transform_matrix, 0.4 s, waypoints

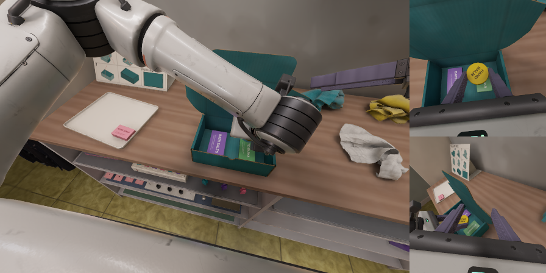R 512 -199 262, 42 73 -54, 62 -67 -42, 74. L 454 -64 112, 61 0 -79, -1 -100 -1, 56. Base. Head 11 52. Camera 144 14 462, 61 12 -78, 20 -98 0
right matrix: 0.664 0.618 0.421 0.512 0.159 -0.667 0.728 -0.199 0.731 -0.416 -0.541 0.262; gripper: 0.074
left matrix: 0.792 -0.009 0.611 0.454 -0.013 -1.000 0.002 -0.064 0.611 -0.009 -0.792 0.112; gripper: 0.056
base: 0.000 0.000 0.000
head: 0.201 0.902

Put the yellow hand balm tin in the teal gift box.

right matrix: 0.664 0.618 0.421 0.512 0.159 -0.666 0.729 -0.199 0.731 -0.417 -0.540 0.263
left matrix: 0.789 -0.019 0.614 0.455 -0.015 -1.000 -0.011 -0.077 0.614 -0.001 -0.789 0.040; gripper: 0.054
head: 0.203 0.899
